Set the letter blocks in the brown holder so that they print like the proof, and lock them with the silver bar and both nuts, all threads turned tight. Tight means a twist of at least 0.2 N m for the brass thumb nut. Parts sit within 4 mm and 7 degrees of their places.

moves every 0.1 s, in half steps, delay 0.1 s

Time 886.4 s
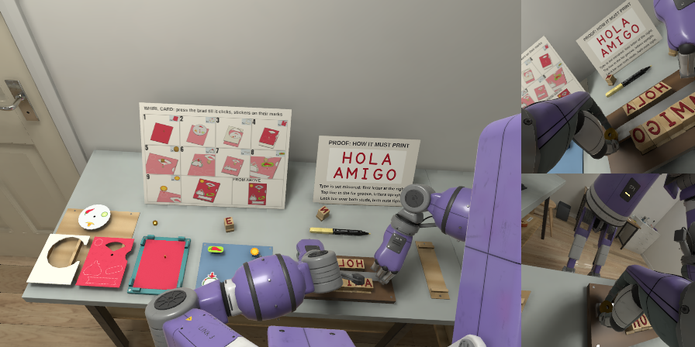C548 R589715358501600500437501423009t514530624i516565625m506544568r490540560e649644330 L541714361499600500489500401010t516472624i515438625m507457566r490458558e467667310

R503500503500608503500t503515496i502485496m500500497 L500502500499606499500t499491498i501508498r500499499e459428506
R503500503500596503500t502514496e562480454 L499502501499596499500m500499499e478422526
R503500503501584501500t502513496i502485496m500501498r500501499e543466470 L499502501499584499500t499490497i502511497m500499499e492422538
R501500501501578501500t501511497i502486496 L497502503500576497500i502511497e505436540
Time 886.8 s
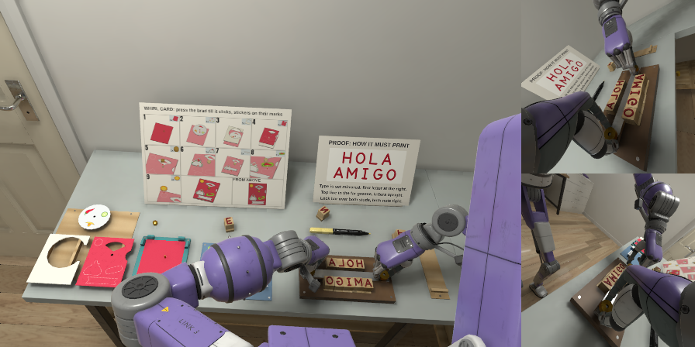C548 R589715358501600500401501488009t515531624i515566625m506544564r490541557e664641319 L541715360499600500423499436011t516472624i515436625m507456564r490457556e458652311

R501500501501568501500t501510497i502487496r500501499e520466489 L497502503500568500500
R501500501500564500500r499501499 L497500503500564500500
R500502500499562501500t500509498i501488497 L499500501500562500500t498490497i501513496
R500502500499566501500t500510497i501487496 L499502501499566499500
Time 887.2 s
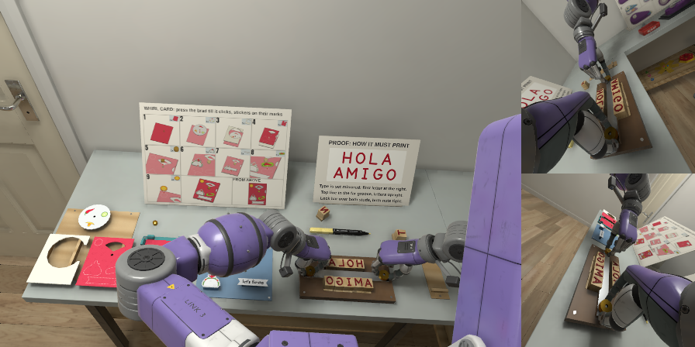C548 R589715358501600500408501538010t516531624i516566625m506545563r490542556e669635316 L541714360500600500402500481011t517471624i516436625m507455563r490457556e460644318

R500500500500574500500t501510497i501489497 L499502501500574500500t498490497i502514495
R501500501501582499500t501509498i501490498 L500502503500582500500i502513496e550508543
R501500501501594499500i502489497 L500502503500596500500t498489497i503515495
R500502503501608501500t502511497i502487496e460562513 L500500503499608501500t499487497i503517495
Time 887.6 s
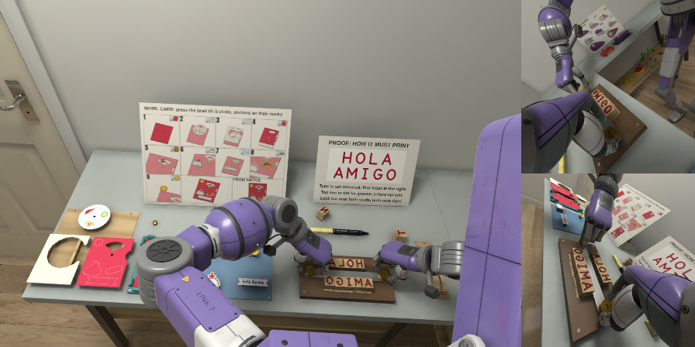C548 R589715358500600499439501579010t515530624i515566625m506545563r489543556e671644312 L541715360500600501405500532011t516471624i515436625m507455563r490457556e467646324

R501502504501618501500t501509498i501489497 L500500503500618503500t499486496i503519494
R501500504501622499500t502511497i501489497 L500502503501622501500t499486496e599494554
R501500501500620497500t502513496 L499502501500620500500t499488497i502517495
R501500501500618497500t502512497i501492498e400558535 L499500501500618503500t499489497i502514496
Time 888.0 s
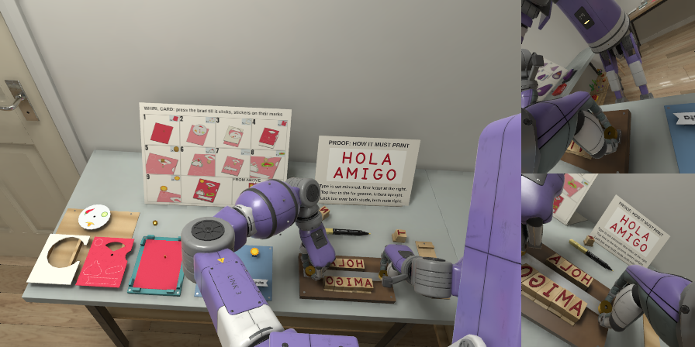C548 R589715358499600500515501599011t515528624i516564625m506545563r489543556e659657316 L541715360501600501458500591010t516470624i516435625m507455563r490457556e485647335

R500502500500586497500t501506499i501496499 L500500503500588503500t500495499i501507499
R500500500500546497500t500500501i500501500 L500502503500548503500t501500500i501500500
Rt501499500i500501500 Lt501501500i500499500
R500502503500496500500t501499500i500502500 L500502500500498500500t501502500
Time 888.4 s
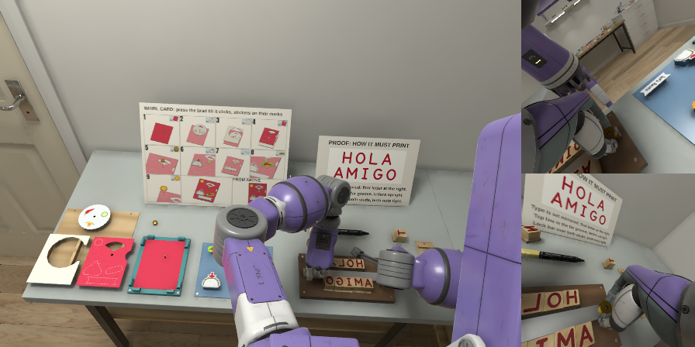C548 R589714358500600500569500572012t515527625i516564625m506545563r489543556e645666321 L541715360500600500518500598011t515470624i516434626m507455563r490457556e497645340

R500500503500460500500t501498499i500502500 L500498500500462500500t501503500i500499500e477498494
R500498503500416500500i500503500 L500496500500416500500
R500496500500386500500t500498500i500501500e597436474 L500496503500386500500t500502500i500498499
R501496499500378500500 L500496500499380499500e410506459
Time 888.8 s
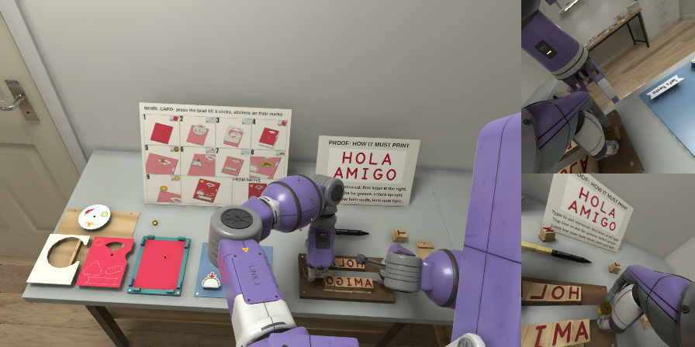C548 R589714359500600500547500588017t516524624i516567625m506545563r489543556e651662319 L541714361500600501490499600015t516473624i516431626m507455563r490457556e492645339

R500496497500380500500 L500496500499382499500
R500498497499378501500i499501500m500499505r500498504 L500498500501380499500
R500498497499386501500i499502501m500498507r501499505e547434480 L499500499501388499500t500501500i500501500m500501502r500501501e413494442
R500496500500400503500m500498507r501499505 L499498499500402497500m500501505r500501505
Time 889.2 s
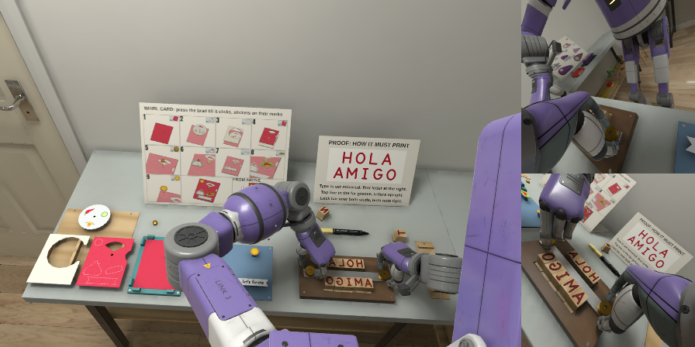C548 R589714358501600499463501593018t516523625i516567625m506544564r489542557e668649312 L541714361499600501418499557017t516474624i516431625m507455563r490457556e473647329

R500498500500408503500i500501500m500500505r500499506e504424521 L500500500500408497500t500502500i500500501m500502507r500501505
R500498503500422503500m500501504r500499505 L500500500500422497500m500501507r500501506
R501496504500436503500m500500502 L500500500500436497500m500500506r500501505
R501498504500442500500m500500502r500500502 L500500497499440499500r500501504
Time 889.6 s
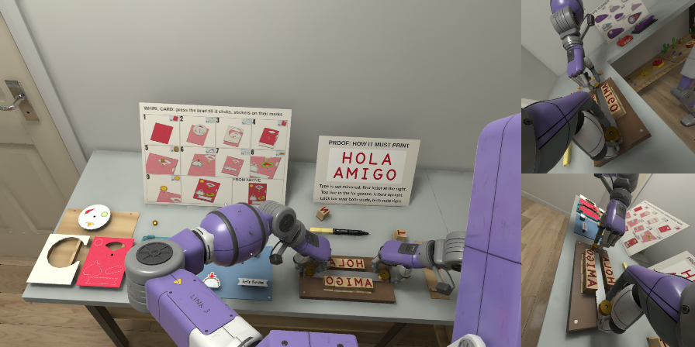C548 R589714358501600500417501556018t515523625i515569626m506543571r490541563e670635315 L541714361499600500400499502017t516475624i515431625m507457569r490458561e462644319

R500500503500442500500e487518510 L500500497500442500500e482508476
R499500501500430500500m500501501e486556503 L501500499500432500500e487538466
R499500499499420501500t500501500 L501502499500422500500t499500501m500500501e494568456
R499500499499410501500 L500500500500410500500e508590453
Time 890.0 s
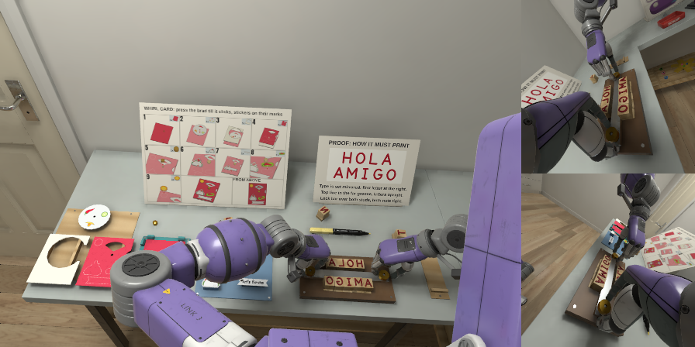C548 R589714359501600500400501509018t515523625i515569625m507543574r490540566e667636318 L541714360500600500411500454018t516476624i516430626m507457573r490460566e458646314

R499500501501398501500 L497500503500398500500
R499504501500386500500 L499504501500384500500
R499504501501380499500 L500504503503378500500
R500506500501380499500t500504500i500497500 L500506503501380501500t500495500i499504500
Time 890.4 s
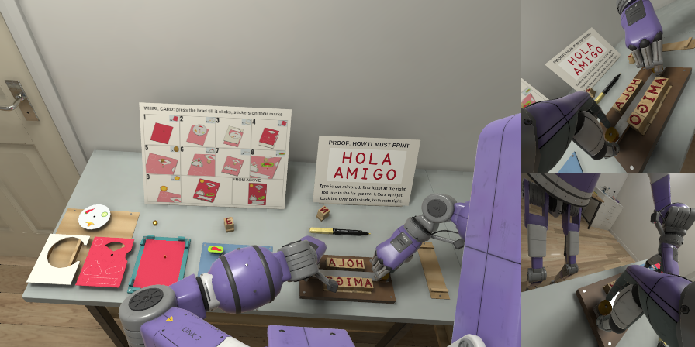C548 R589714359499600500419500441018t516524625i515570625m507544574r490540566e655643326 L541714360500600499464499407018t515476625i516430626m507457574r490460566e462663308

R500504500501384499500t500506500i500496500e407494545 L500504500501384501500t501495499i500504499
R500502500500398497500i500496500 L501502499500398503500t501489497i501510497m500500498r500500499
R501500501501436496500t500503499 L501500499500434503500t502482495i502515495m500500497r500500497
R501500501500474497500t500509497i501492498m500500498r500500498 Lt503480494i502515495m500500497
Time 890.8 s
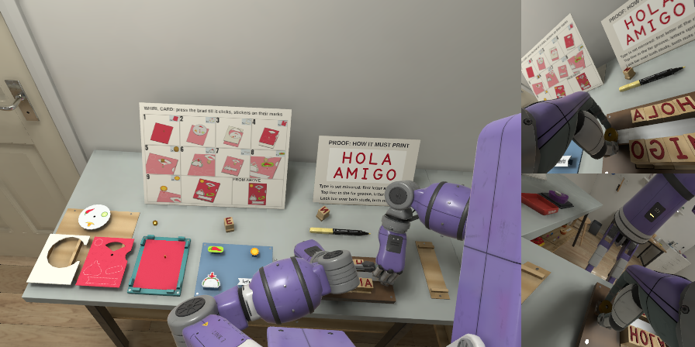C548 R589715358499600500486499401012t516528625i515567625m507544574r490540566e637643335 L541715361501600501542500409013t514474624i516436625m507457574r490460565e481679311

R504500501501496499500t500515496i502486496m500500497r500500497 Li502515495m500500497r500500497
Rt500515496i502485496m500500497r500500497 Lt504480494m500500497r500500497
Ri502485496m500500497r500500497 Lm500500497
R501500501501510499500i502486496m500500497r500500497 L501500501499510501500m500500497r500500497
